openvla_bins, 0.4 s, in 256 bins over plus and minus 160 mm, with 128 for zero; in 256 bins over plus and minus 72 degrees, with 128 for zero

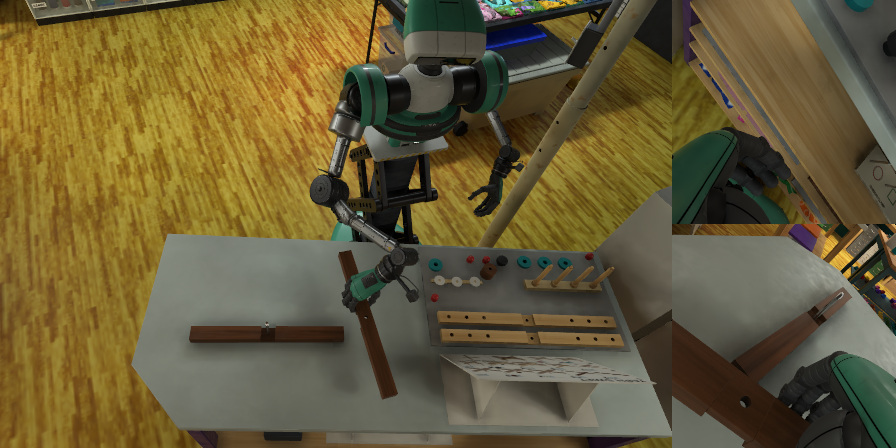R 73 237 1272, -8 58 81, -94 23 -26, 33, tips 18 22 124, 21 70 125, 4 70 125, -12 69 121, -27 67 109. L 515 -68 1610, -86 51 5, -49 -80 -34, 56, tips 15 -11 124, 21 -82 125, 4 -83 125, -12 -82 121, -28 -85 109. Base. Camera 2077, 8 -59 -80

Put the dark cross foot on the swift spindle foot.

70 127 104 127 133 136 49 127 129 127 128 128 128 128 128 128 128 128 128 128 128 128 128 128 128 128 128 128 149 128 128 128 128 128 128 128 128 128 128 128 128 128 128 128 128 128 128
